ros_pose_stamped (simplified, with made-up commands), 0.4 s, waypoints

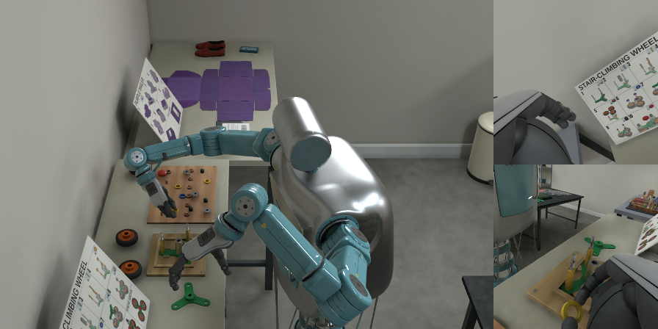R 406 -333 67, -52 6 -85, 12 99 -1, 9, tips 18 29 107, 18 63 108, 6 44 65. L 464 327 422, 0 0 -100, -100 0 0, 96, tips 15 12 123, 21 -106 124, 4 -106 125. Base. Camera 668 1327 1437, -24 -78 -58, -96 29 0
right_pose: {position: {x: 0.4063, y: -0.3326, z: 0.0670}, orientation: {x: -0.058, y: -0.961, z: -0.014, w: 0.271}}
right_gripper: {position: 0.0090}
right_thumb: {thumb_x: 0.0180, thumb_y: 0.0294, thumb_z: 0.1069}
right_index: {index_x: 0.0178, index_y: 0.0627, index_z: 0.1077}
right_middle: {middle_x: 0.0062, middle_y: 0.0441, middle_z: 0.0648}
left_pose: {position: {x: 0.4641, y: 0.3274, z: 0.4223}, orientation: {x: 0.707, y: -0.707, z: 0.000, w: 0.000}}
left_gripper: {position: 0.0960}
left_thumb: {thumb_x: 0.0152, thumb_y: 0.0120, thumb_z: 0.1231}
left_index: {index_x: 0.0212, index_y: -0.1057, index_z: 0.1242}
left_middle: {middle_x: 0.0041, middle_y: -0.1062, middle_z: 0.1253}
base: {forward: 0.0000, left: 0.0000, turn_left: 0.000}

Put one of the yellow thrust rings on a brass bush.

right_pose: {position: {x: 0.4498, y: -0.2565, z: 0.1005}, orientation: {x: -0.065, y: -0.977, z: -0.011, w: 0.205}}
right_gripper: {position: 0.0000}
right_thumb: {thumb_x: 0.0179, thumb_y: 0.0346, thumb_z: 0.1045}
right_index: {index_x: 0.0182, index_y: 0.0575, index_z: 0.1059}
right_middle: {middle_x: 0.0062, middle_y: 0.0451, middle_z: 0.0628}
left_pose: {position: {x: 0.4637, y: 0.3276, z: 0.4228}, orientation: {x: 0.707, y: -0.707, z: 0.000, w: 0.000}}
base: {forward: 0.0001, left: 0.0002, turn_left: 0.001}
